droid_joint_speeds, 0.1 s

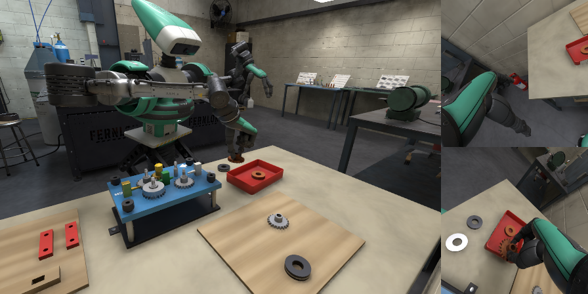R joints 118 65 -108 107 120 -58 -39, 478 -183 120, -1 -1 -100, 31 95 -1, 5, tips 15 33 124, 16 61 126, 7 45 63, -10 43 56, -22 42 51. L joints 92 78 -47 139 85 -97 57, 379 228 252, 1 0 -100, -100 0 -1, 96, tips 15 12 123, 21 -106 124, 4 -106 125, -13 -107 122, -28 -104 102. Torso joints 228. Base. Camera 728 -752 383, -44 82 -36, 87 49 3

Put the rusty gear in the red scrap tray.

[-0.02, -0.61, -0.37, -0.35, 0.10, 0.48, -0.01, 1.00, 0.000, 0.000, 0.000, 0.000, 0.000, 0.000, 0.000, 0.000, 0.000, 0.000, 0.000, 0.000, 0.000, 0.000, 0.000, -0.01, 0.01, 0.00, 0.00, 0.00, 0.01, -0.01, 0.00, 0.000, 0.000, 0.000, 0.000, 0.000, 0.000, 0.000, 0.000, 0.000, 0.000, 0.000, 0.000, 0.000, 0.000, 0.000, 0.001, 0.000, 0.000, 0.00]
